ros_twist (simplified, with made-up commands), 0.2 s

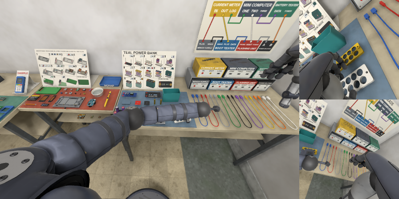R 445 -193 439, 0 0 -100, 100 0 0, 96, tips 15 -12 123, 21 106 124, 4 106 125, -13 107 122, -28 104 102. L 606 -31 29, -4 8 -100, -88 -47 0, 34, tips 16 -13 110, 15 -81 111, 6 -43 74, -10 -40 66, -21 -39 60. Base. Camera 126 27 620, 66 24 -71, 34 -94 0

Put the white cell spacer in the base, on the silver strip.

right_twist: {linear: {x: 0.000, y: 0.000, z: 0.000}, angular: {x: 0.00, y: 0.00, z: 0.00}}
right_gripper: {position: 0.096}
right_thumb: {thumb_x: 0.000, thumb_y: 0.000, thumb_z: 0.000}
right_index: {index_x: 0.000, index_y: 0.000, index_z: 0.000}
right_middle: {middle_x: 0.000, middle_y: 0.000, middle_z: 0.000}
right_ring: {ring_x: 0.000, ring_y: 0.000, ring_z: 0.000}
right_little: {little_x: 0.000, little_y: 0.000, little_z: 0.000}
left_twist: {linear: {x: 0.000, y: 0.001, z: -0.004}, angular: {x: 0.00, y: 0.00, z: 0.00}}
left_gripper: {position: 0.034}
left_thumb: {thumb_x: 0.000, thumb_y: 0.000, thumb_z: 0.000}
left_index: {index_x: 0.000, index_y: 0.000, index_z: 0.000}
left_middle: {middle_x: 0.000, middle_y: 0.000, middle_z: 0.000}
left_ring: {ring_x: 0.000, ring_y: 0.000, ring_z: 0.000}
left_little: {little_x: 0.000, little_y: 0.000, little_z: 0.000}
cmd_vel: {linear: {x: 0.000, y: 0.000}, angular: {z: 0.00}}
